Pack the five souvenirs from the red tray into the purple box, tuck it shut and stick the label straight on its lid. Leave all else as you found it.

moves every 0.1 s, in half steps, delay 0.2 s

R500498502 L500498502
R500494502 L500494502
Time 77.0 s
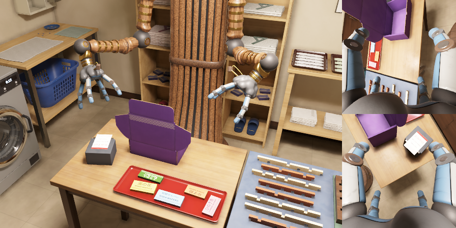C533 R407708609531581451406535498195t500390679i609500679m500609679r391500679e455667720 L562698573434571478467499594195t500610679i610500679m500390679r390500679e589669688

R502484502e498486498 L500484502e500486496
R502472502e498470498 L502470502e500470498
R500458502e498458498 L502458502e502460496
R500448502e496458496 L500450502e502458496
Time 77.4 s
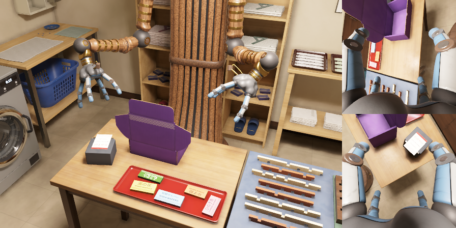C533 R407705609531581451406535498195t500390679i609500679m500609679r391500679e455666719 L562696573434571478467499594195t500610679i610500679m500390679r390500679e589668688

R502448502e496458498 L500450502e501458494
R502456502e498458498 L502456502e500458496
R500458502e498458498 L500456502e500458496
R500458502e496458498 L500458502e500458496
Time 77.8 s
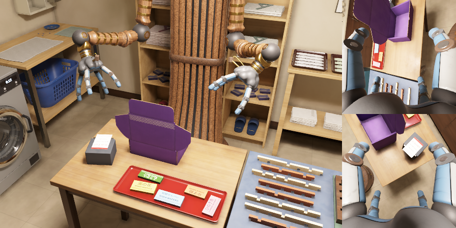C533 R407694609531581451406535498195t500390679i609500679m500609679r391500679e455655719 L562684573434571478467499595195t500610679i610500679m500390679r390500679e589657688

R500458502e498458498 L500460502e500458498
R502456502e498458498 L502458502e500458496
R502456502e498458498 L502456502e500458496
R500458504e498458498 L502458502e500458496
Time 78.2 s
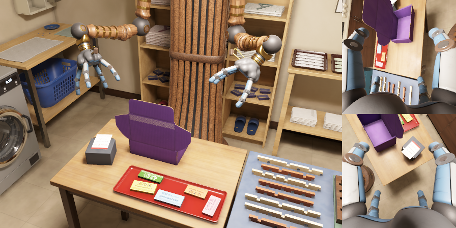C533 R407684609531581451406535498195t500390679i609500679m500609679r391500679e455646719 L562675573434571478467499595195t500610679i610500679m500390679r390500679e589648688

R500460502e498458498 L500460502e500458498
R500464502e498458498 L500464502e500458498
R500472502e498460500 L500472502e500462500
Re498478500 Le500478500
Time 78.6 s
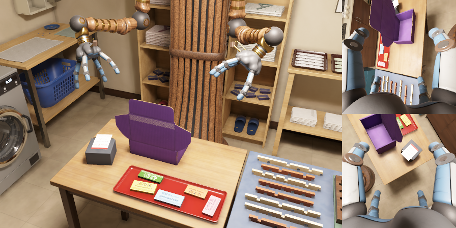C533 R407676609531581451406535498195t500390679i609500679m500609679r391500679e455637719 L562666573434571478467499595195t500610679i610500679m500390679r390500679e588638688

R502496502
hold
hold
hold
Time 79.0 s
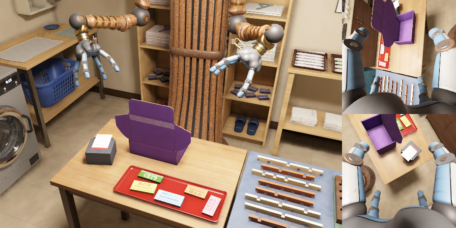C533 R407675609531581451406535498195t500390679i609500679m500609679r391500679e455634720 L562665573434571478467499594195t500610679i610500679m500390679r390500679e588636688

R507510507496490498500t500502500i499500500m500499500r501500500 L504512502504500504500t500498500i498500500m500502500r502500500
R513524511490478497500t500507500i493500500m500493500r507500500 L506532499511500507500t500493500i493500500m500507500r507500500
R517534512487472495500t500512500i488500500m500488500r512500500 L508548497515500509500t500488500i488500500m500512500r512500500
R519536512487470493500t500511500i489500500m500489500r511500500 L510556495517500508500t500489500i488500500m500512500r512500500
